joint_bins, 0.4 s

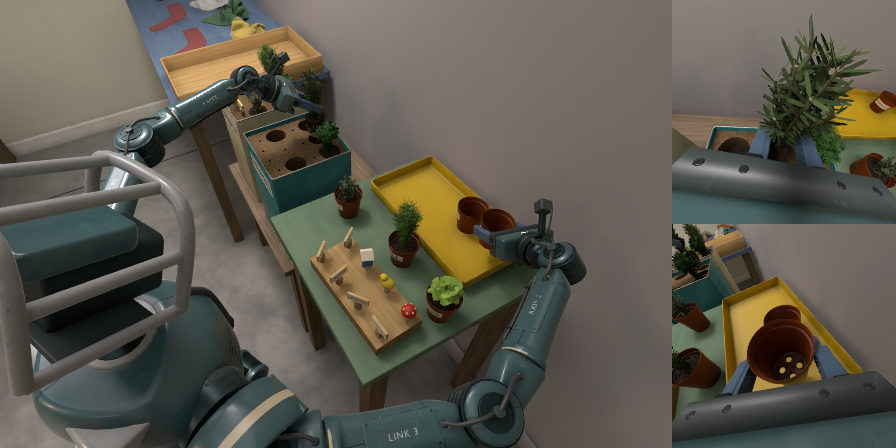R joints 82 42 -72 49 -53 59 -60, 697 -267 101, 51 70 -50, 80 -60 -2, 66. L joints 103 43 -97 51 -55 45 -33, 732 304 185, 71 -45 -54, -53 -85 1, 28. Torso joints 235. Base. Camera 61 -384 770, 48 46 -75, 65 -76 -5

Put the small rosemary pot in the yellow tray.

118 126 131 124 131 124 119 141 123 128 129 129 128 123 127 58 128 128 128 128
